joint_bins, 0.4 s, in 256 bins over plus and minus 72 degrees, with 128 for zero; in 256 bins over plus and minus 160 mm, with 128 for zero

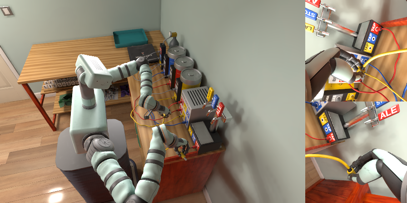R joints 67 90 -38 134 100 -101 74, 443 -295 278, 7 -31 -95, 97 24 0, 9, tips 12 27 104, 20 49 107, 5 50 104. L joints 101 38 -82 121 90 -115 119, 451 18 196, 16 28 -95, -95 32 -6, 9, tips 12 -27 104, 22 -48 106, 6 -49 105. Torso joints 236. Base. Camera 206 -700 1114, 16 67 -72, 97 -23 -1

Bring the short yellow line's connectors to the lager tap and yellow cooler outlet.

132 101 124 130 119 133 109 0 128 130 127 128 128 127 128 128 127 113 153 148 142 115 158 66 0 128 128 128 128 128 128 128 128 128 128 128 128 128
